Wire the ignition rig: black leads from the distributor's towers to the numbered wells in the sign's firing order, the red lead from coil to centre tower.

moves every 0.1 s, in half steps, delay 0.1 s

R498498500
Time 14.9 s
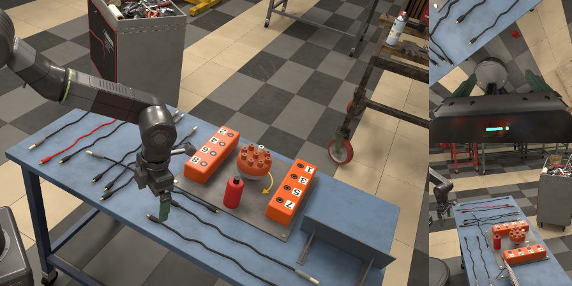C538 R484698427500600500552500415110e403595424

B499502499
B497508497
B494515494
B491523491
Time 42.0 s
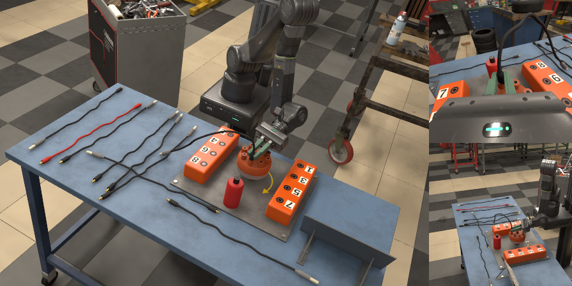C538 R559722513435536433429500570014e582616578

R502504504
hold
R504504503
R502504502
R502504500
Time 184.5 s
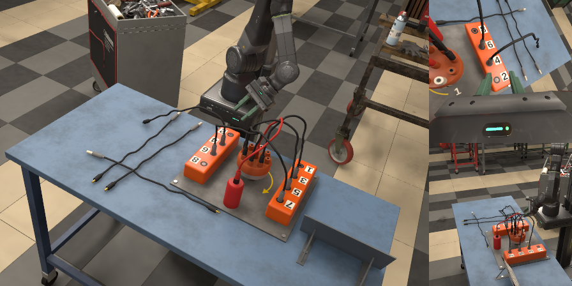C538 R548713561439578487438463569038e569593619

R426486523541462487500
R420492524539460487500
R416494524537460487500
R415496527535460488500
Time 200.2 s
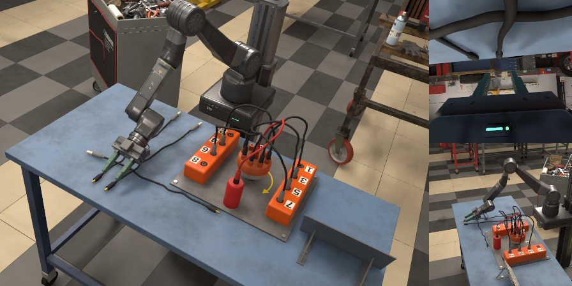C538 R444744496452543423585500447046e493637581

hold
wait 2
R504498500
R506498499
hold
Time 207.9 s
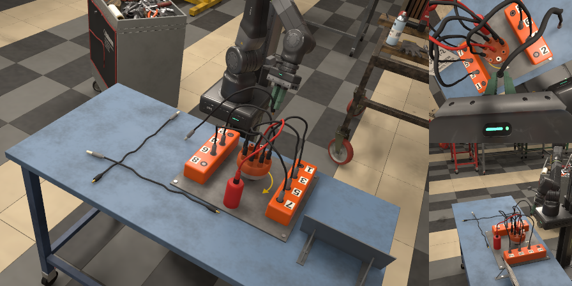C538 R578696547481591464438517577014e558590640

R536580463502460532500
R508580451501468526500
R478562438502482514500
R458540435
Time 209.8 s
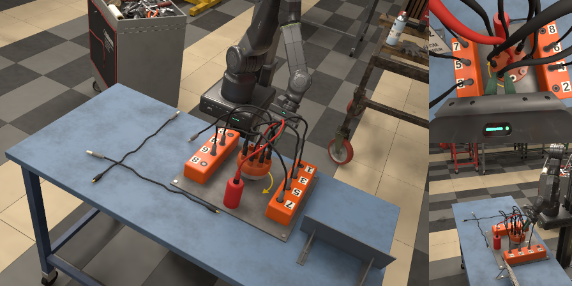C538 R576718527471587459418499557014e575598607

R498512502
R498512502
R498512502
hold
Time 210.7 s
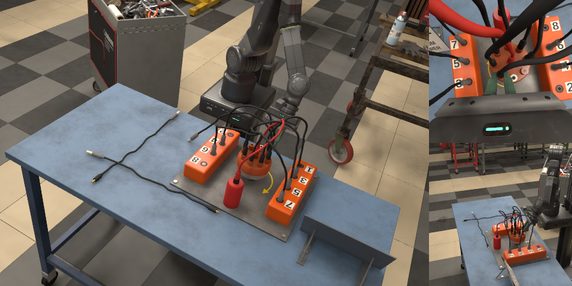C538 R577721527472587459417500556014e576599604

R498520500
R498526500
R496528500
hold
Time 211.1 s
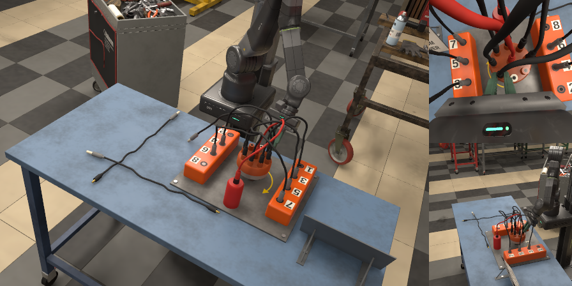C538 R577723527472586458418500557014e577600602

hold
hold
R498512500
R498504500504500498511
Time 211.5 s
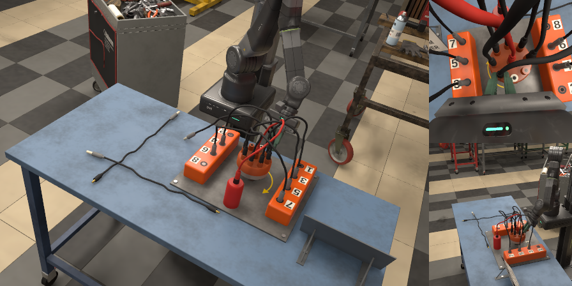C538 R577724527471586458417500556014e577600602

R498502502
hold
hold
R498500500
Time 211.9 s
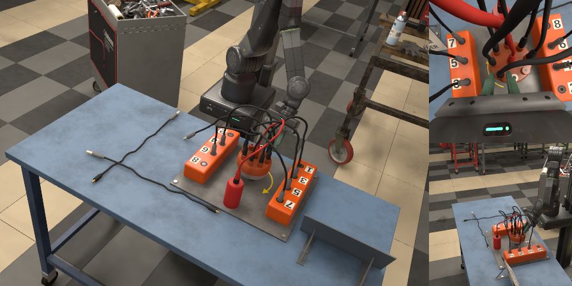C538 R576724527472587459417500556025e577600602

R498500500500500500500
hold
R498498502
hold
R500496504
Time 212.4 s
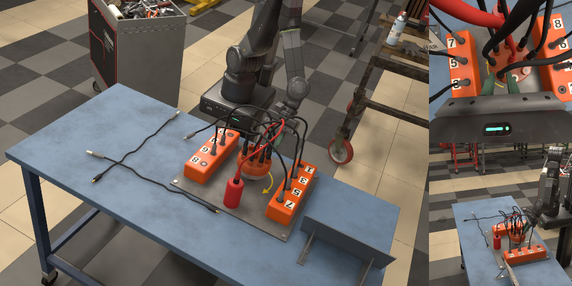C538 R576724527472587460417500556025e577600602

R505478511
R511454521
R516432532500498500500
R515420540502492502515
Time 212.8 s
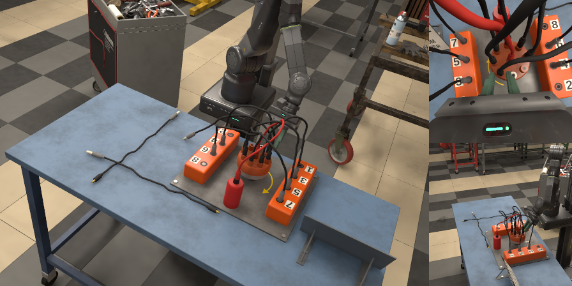C538 R578719529472587460417500556025e576598607

R496420549511478505500
R471430556521464507521
R448450555525458505500
R432468551525456503500
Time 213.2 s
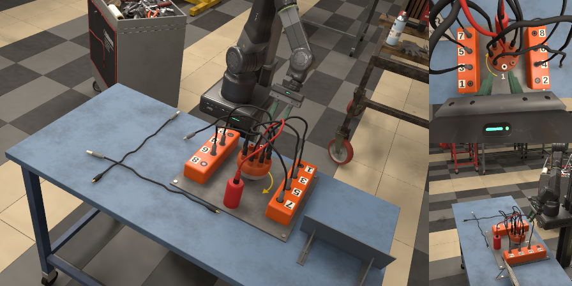C538 R577703539476589462409493542044e566592627

R419486544525456503500
R412498539523458503500
R410508535521460503500
R408516536518460502500
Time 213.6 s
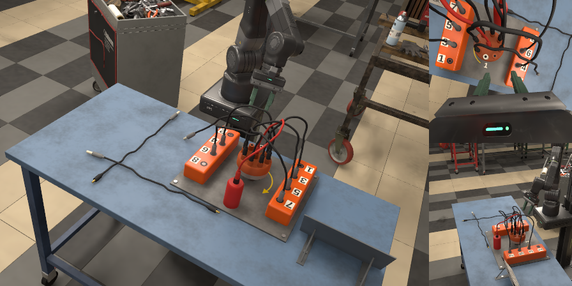C538 R560698549485595472401487508046e558590640

R405522534518460502500
R407528532516458502500
R411536529514456500500
R413544527514454500500
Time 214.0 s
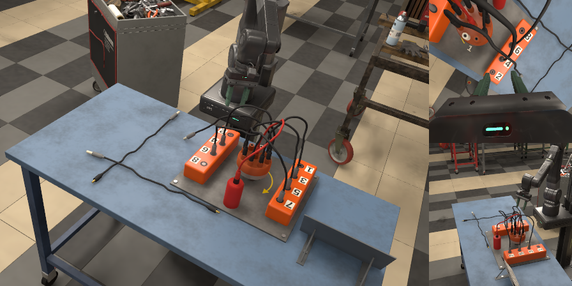C538 R541703556492598481404487475046e557590640

R414554525514452500500
R418562524512452499500
R421570526512452497500
R425576527510452497500
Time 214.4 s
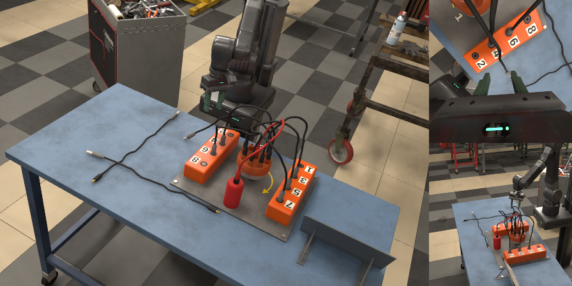C538 R523714562499599488419493442046e553591628

R437582526507458495500
R453582524505468495500
R472570518502480498500
R489552511500490500500
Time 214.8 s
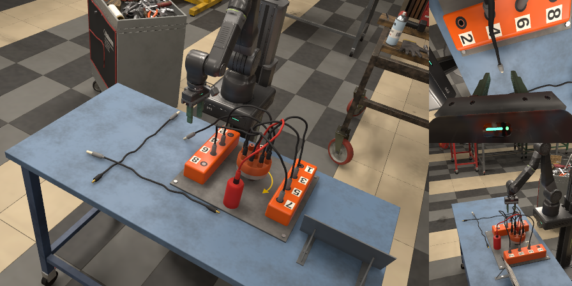C538 R509731567507600495440500420046e541597609

R497528506500496502500
hold
hold
hold
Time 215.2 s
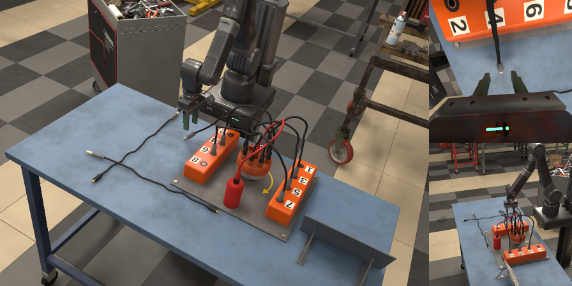C538 R507739568507600496444500417046e537600602

hold
hold
R502500500
R504500500
hold
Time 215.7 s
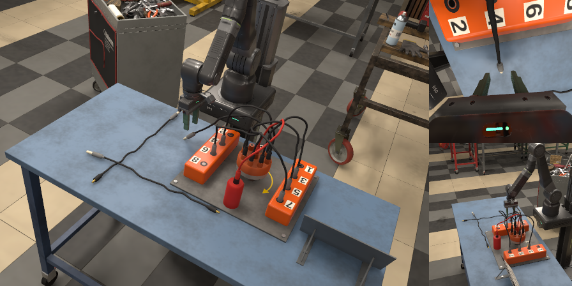C538 R507739568506600496444500417046e537600602

hold
hold
R502518500498498498491
R504538500498496498482
R504544500500496498500
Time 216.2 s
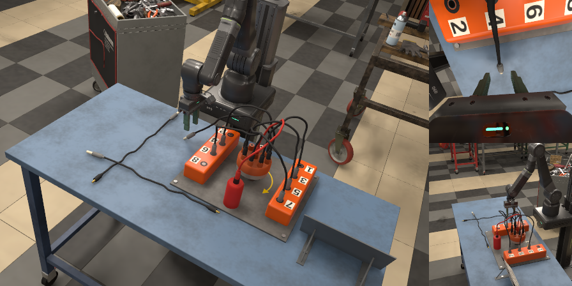C538 R508740568507600495445500417046e536600601

R504542498
R504532498
R504522500
R502512502
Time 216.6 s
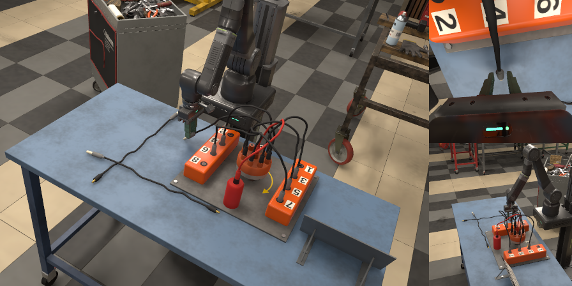C538 R508749567508600495446500416028e533605593

R500504502498500500472
hold
hold
hold
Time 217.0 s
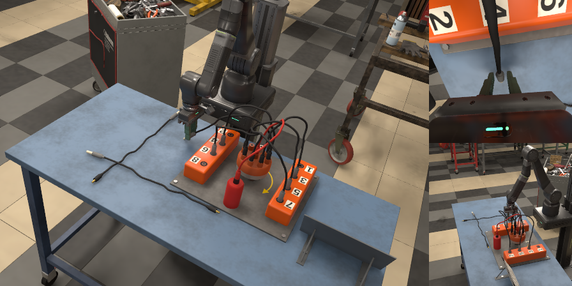C538 R509751567508600494446499416028e532606591

hold
hold
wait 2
R500474500
R500446500502498498500
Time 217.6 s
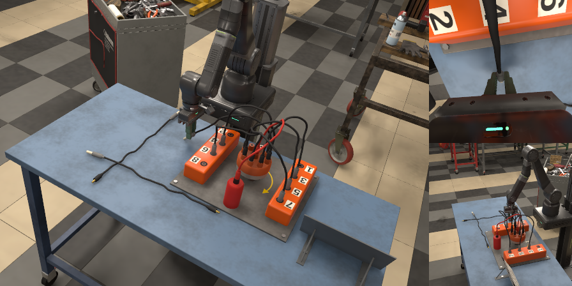C538 R509751567508600494446499416015e532606591

R502418502503498496500
R502400500507496493500
R500390502513492490500
R501388506516490486500
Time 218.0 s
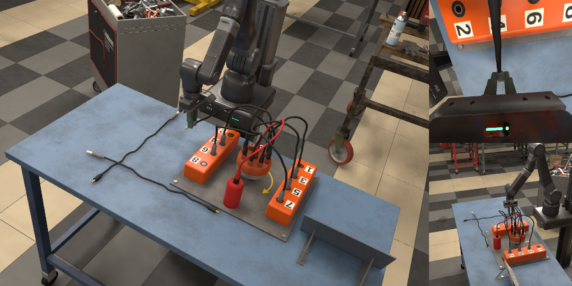C538 R509735567511599497448503415015e538598605

R502386502516490484500
R503386494514492482500
R503390477509492479500
R505396459503490475500
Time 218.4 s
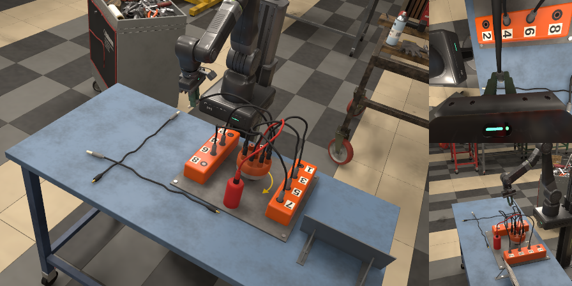C538 R509710567521597509455518413015e543594617

R506410437495488474500
R508430416489484473500
R512460398484480470500
R514486387482478468500
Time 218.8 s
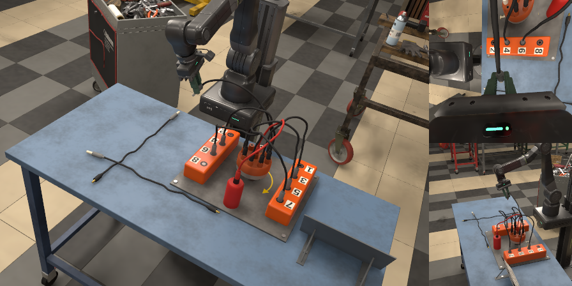C538 R510690554537592510467523408015e541595613

R518512387480478470500
R521536393478478472500
R519560409476476473500
R515582426478476472500
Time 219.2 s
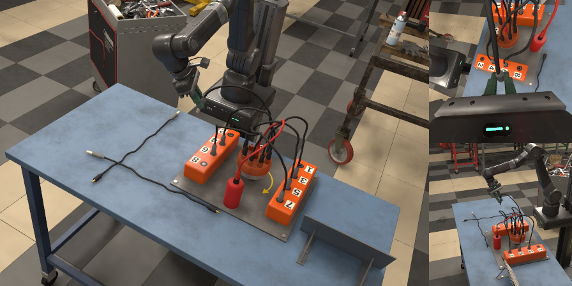C538 R514691530555583507488516402015e532604595

R510598450483480476500
R511608472485484480500
R519602490490488485500
R526590497493492491500
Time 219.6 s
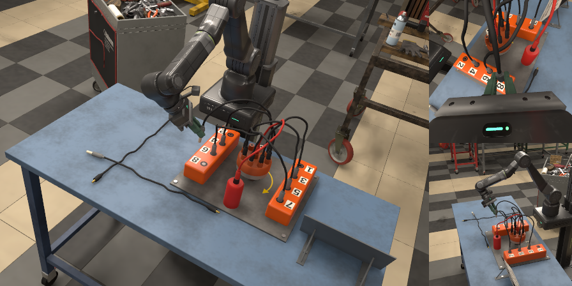C538 R516711518569572507506503400015e523618578

R526570501
R523548505
R513524504500500500500
hold
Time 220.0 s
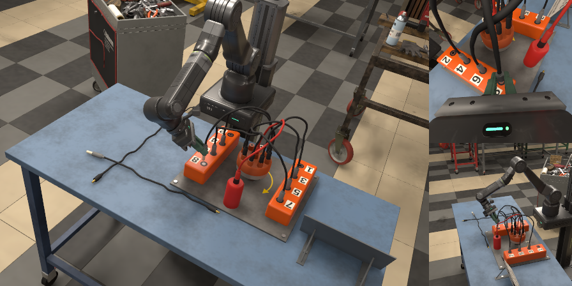C538 R522727518572569507510500400015e522625571

hold
hold
R500504502
R500508502498500498500
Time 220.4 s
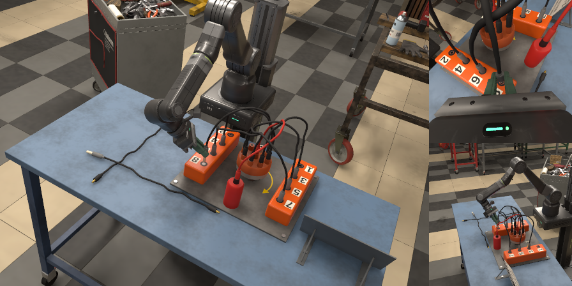C538 R522728518572569507510500401015e522625571

R502512502
R502512502
R502514502
R500514502
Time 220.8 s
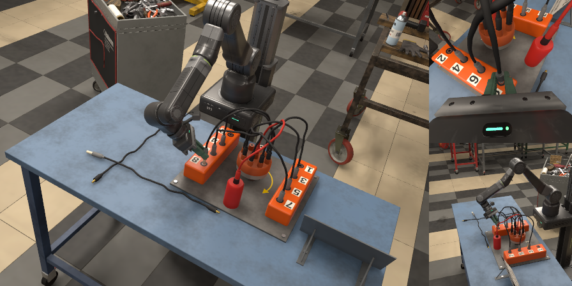C538 R522731518572569507510499401015e521626570

R500510502
hold
hold
R500508502
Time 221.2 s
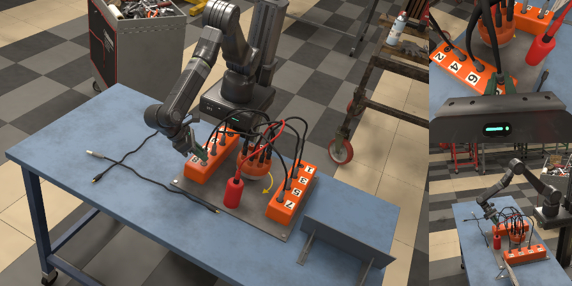C538 R522733518572569507510499401015e520628569

R500518502
R500522502
R502522502
R502524502
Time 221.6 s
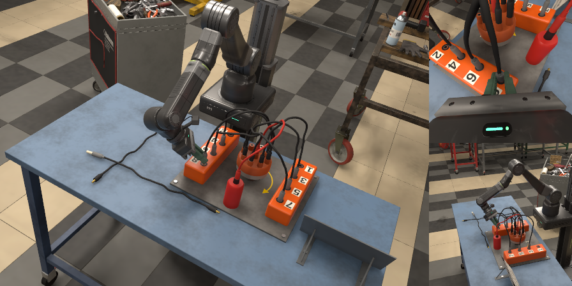C538 R522735518573568506510499401015e520629568

R502526502
R500522502
R500522502
hold
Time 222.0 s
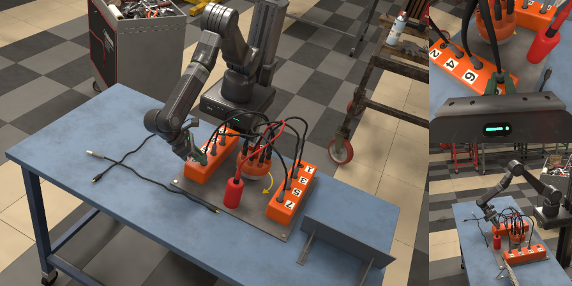C538 R522737518573568507510499401015e519631567

hold
R500512502
R500504502500500502510
R500502502
hold
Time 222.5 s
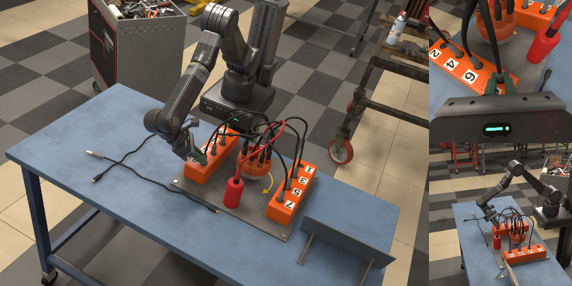C538 R522737518573569507510499401015e519631567

hold
hold
hold
R502496504
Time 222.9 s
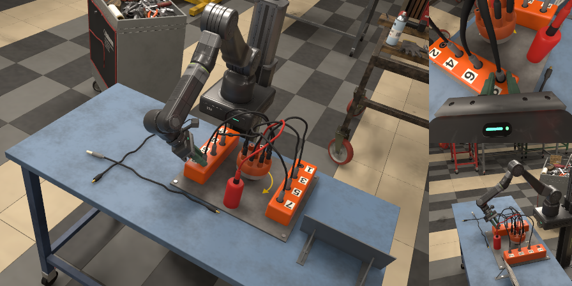C538 R522738518572569507510499401025e519630567

hold
hold
hold
R482482498
R461462497
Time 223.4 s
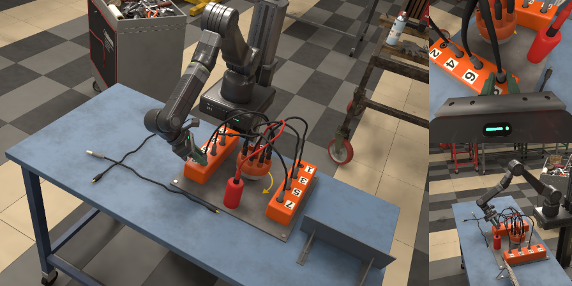C538 R522738518572569507510499401025e520630567

R439446497500502504500
R421438500501502512518
R406444504506504530500
R398454509512508547521
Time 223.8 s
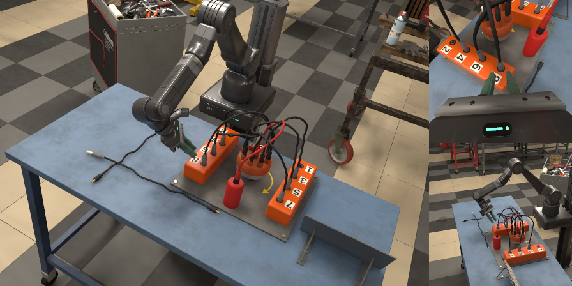C538 R509727517569572506509500400025e516628571

R397468513513512557500
R397478517512512561500
R398488519512512563500
R398494521510512563500
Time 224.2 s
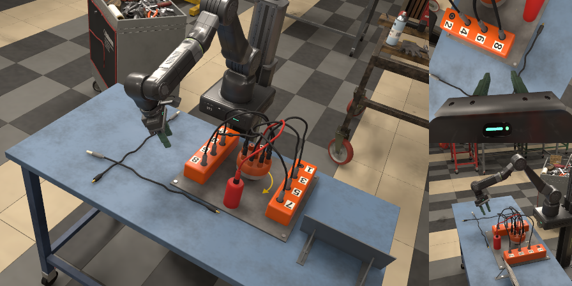C538 R486719520537592509499510401046e519621577

R398500525510514563500
R399502527510514563500
R399508527510512563500
R400514524510512561500
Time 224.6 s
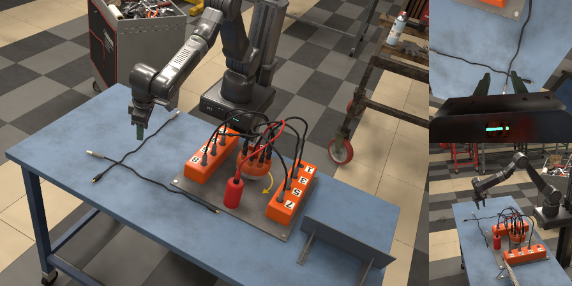C538 R463719524493599515483514402046e521619578

R400524524509512559500
R402532526509512557500
R406544526509510553500
R412556525506510550500
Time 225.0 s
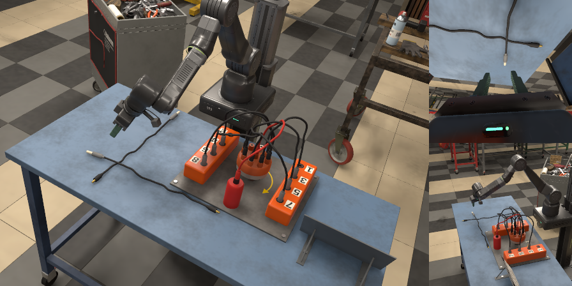C538 R441723530454585524468509406046e518624575

R432570519503506540500
R453578512502502530500
R477570507500500518500
R493552505499498508500
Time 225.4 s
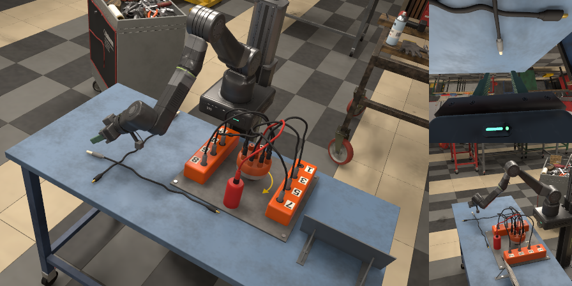C538 R425737533432567530461502408046e508637568

R500526502
R502510502
hold
hold
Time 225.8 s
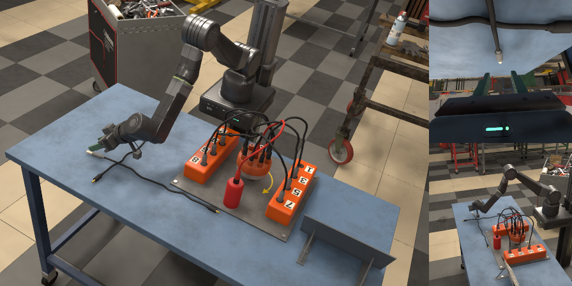C538 R424744533430565529462500408046e506641566

R502516500500502500491
R504532500500504500482
R506540497
R504536500
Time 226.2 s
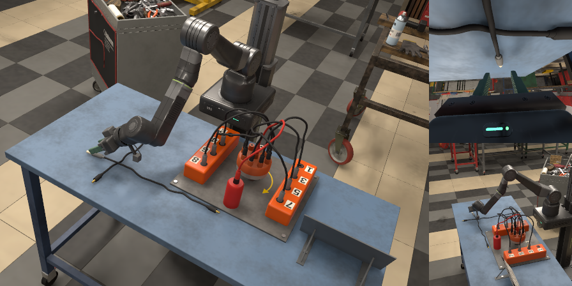C538 R424748533430565530460500408046e505644564

R502530502
R502520502
R502510502
R502502500500500498472
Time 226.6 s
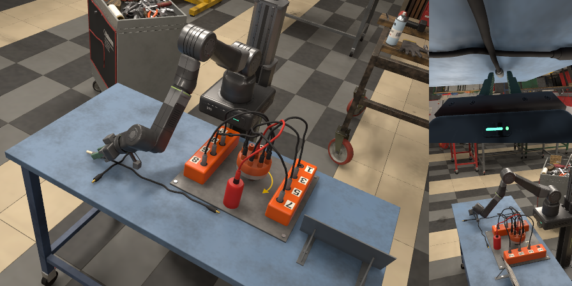C538 R425755533430565530460500408028e504649562

hold
R500498502
hold
hold
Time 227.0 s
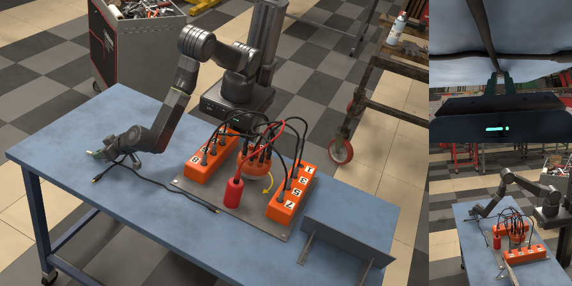C538 R425756533431566530460500408015e504649562

hold
R502474502
R502444502498502502500
R503416508492510501500
